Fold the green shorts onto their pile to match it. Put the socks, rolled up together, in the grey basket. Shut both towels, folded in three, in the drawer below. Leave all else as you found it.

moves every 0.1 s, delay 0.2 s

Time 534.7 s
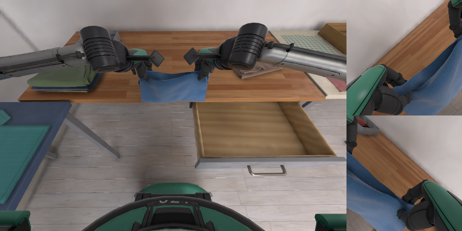C557 R522574343493598517482482597003t518542623i521561626m505559626r487553622l473554609e610535277 L476576341506598517485517403002t518458623i524441626m504441626r488448621l472447609e389533277 E500549

hold
hold
hold
hold
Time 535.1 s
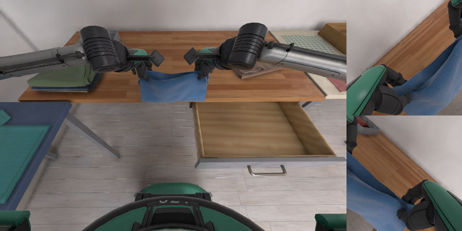C557 R522574343493598517482482597003t518542623i521561626m505559626r487553622l473554609e610535277 L476576341506598517485517403002t518458623i524441626m504441626r488448621l472447609e389533277 E500549

B500496500
B500488500
B500479500
B499471500
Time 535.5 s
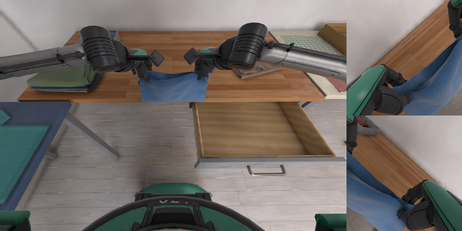C557 R523574343494598517482482597003t518542623i521561626m505559626r487553622l473554609e611535278 L476576341507598517485517403002t518458623i524441626m504441626r488448621l472447609e391533277 E500549

B499463499
B498457499
B498452499
B498447499
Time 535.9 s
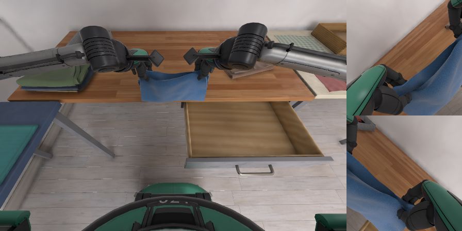C557 R523574343494598517482482597003t518542623i521561626m505559626r487553622l473554609e608535278 L476576341506598517485517403002t518458623i524441626m504441626r488448621l472447609e387533277 E500549

B499442499
B498439500
B498438499
B498438499
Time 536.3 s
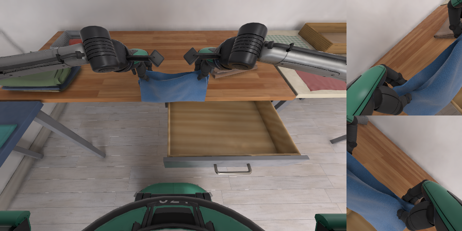C557 R523574343494598517482482597003t518542623i521561626m505559626r487553622l473554609e607535278 L476576341506598517485517403002t518458623i524441626m504441626r488448621l472447609e386533277 E500549

B498439499
B498441499
B499445499
B499449500
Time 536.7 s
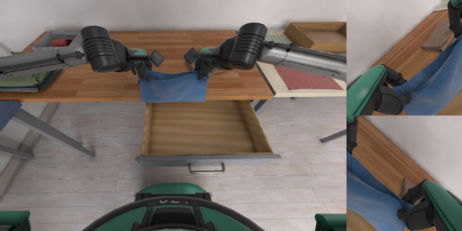C557 R522574343493598517482482597003t518542623i521561626m505559626r487553622l473554609e610535278 L476576341506598517485517403002t518458623i524441626m504441626r488448621l472447609e389533277 E500549

B498455500
B498461499
B499468499
B500475500
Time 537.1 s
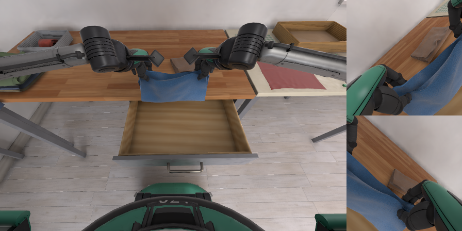C557 R522574343493598517482482597003t518542623i521561626m505559626r487553622l473554609e607535277 L476576341506598517485517403002t518458623i524441626m504441626r488448621l472447609e387533277 E500549

B500484500
B500493500
hold
hold
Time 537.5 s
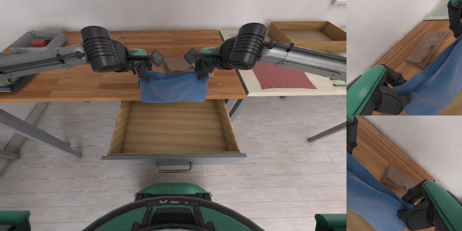C557 R522574343493598517482482597003t518542623i521561626m505559626r487553622l473554609e609535277 L476576341506598517485517403002t518458623i524441626m504441626r488448621l472447609e388533277 E500549

R499499499
hold
hold
hold
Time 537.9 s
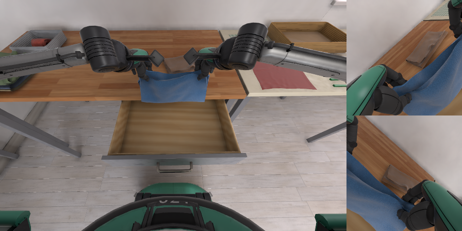C557 R522574343493598517482482597003t518542623i521561626m505559626r487553622l473554609e610535278 L476576341506598517485517403002t518458623i524441626m504441626r488448621l472447609e389533277 E500549

hold
hold
hold
hold
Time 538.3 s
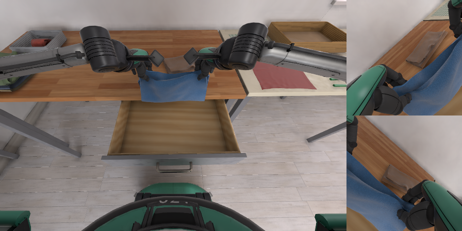C557 R522574343493598517482482597003t518542623i521561626m505559626r487553622l473554609e610535277 L476576341506598517485517403002t518458623i524441626m504441626r488448621l472447609e389533277 E500549

hold
hold
R500502500 L500502500
R500505500 L500505500
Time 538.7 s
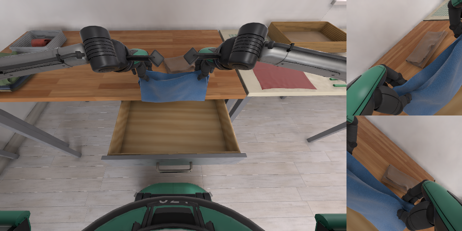C557 R522574343493598517482482597003t518542623i521561626m505559626r487553622l473554609e610535277 L476576341506598517485517403002t518458623i524441626m504441626r488448621l472447609e389533277 E500549

R500510500499500500500 L500510500
R499513500 L499513500499500500500
R499515500 L499515500
R499517501499500500500 L499517500
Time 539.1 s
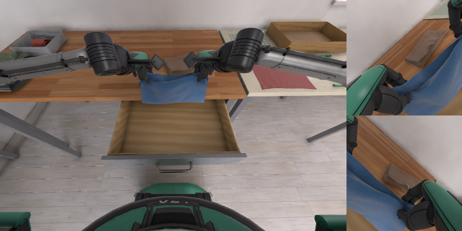C557 R522577343493598516482483597003t518542623i521561626m505559626r487553622l473554609e610536277 L476579341506598516485517403002t518458623i524441626m504441626r488448621l472447609e389534277 E500549

R500518501 L499518500499500500500
R500518500499500499500 L500518501
R500518500 L500518501
R500518500499500500500 L499518500499500500500m500511495
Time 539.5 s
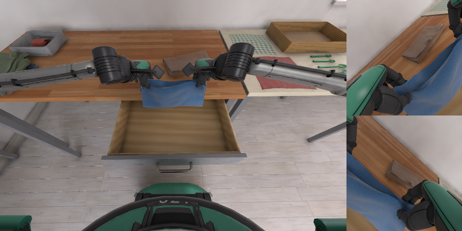C557 R522586344494599515482484597003t518542623i521561626m505559626r487553622l473554609e609540278 L476588341506599515485515402002t518458623i524441626m504441626r488448621l472447609e390538277 E500549

R500518500 L499518499
R500518500499500500500 L500518500499500501500e502503502
R500518500 L500518500
R500518500499500500500e498503501 L500517501499500500500
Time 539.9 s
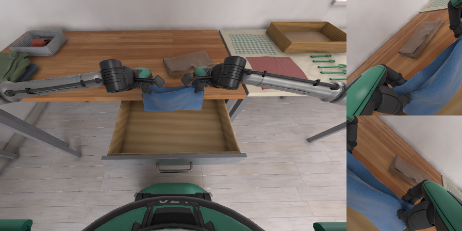C557 R522594344494599513482486597003t518542623i521561626m505559626r487553622l473554609e608543278 L476596341506599513485514402002t518458623i524441626m504441626r488448621l472447609e391540277 E500549

R500518499498500500500 L500519500
R500517500 L500518500499500500500
R500518500499500499500 L500518499498500501500
R500518499498500499500 L500517500
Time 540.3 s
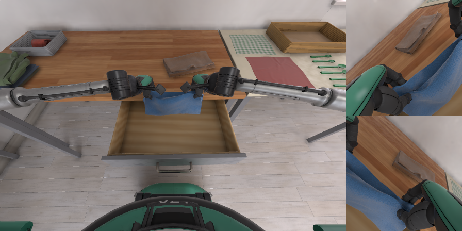C557 R522602344494599511482488598003t518542623i521561626m505559626r487553622l473554609e607545278 L476604341506599511485512402002t518458623i524441626m504441626r488448621l472447609e392543277 E500549

R500517496l500499500 L500516497499500500500
R500516493499500500500 L500516493499500500500
R500514490 L499515490499500500500
R500513488499500500500 L500514488499500500500i496520492
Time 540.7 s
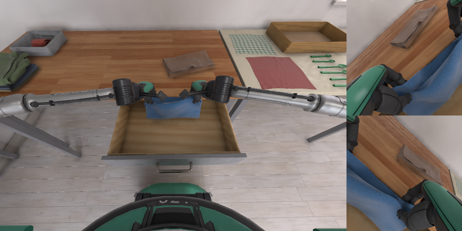C557 R522609342495599509481490598003t518542623i521561626m505559626r487553622l472554609e606548278 L476611340505599509485510402002t518458623i524441626m504441626r488448621l472447609e392546277 E500549

R500513486 L500513487499500500500
R500512486499500500500 L500513486
R501512486 L500511486499500500500m501511495r500501500e499502498
R501511485499500500500e502501497 L500511485i496521491
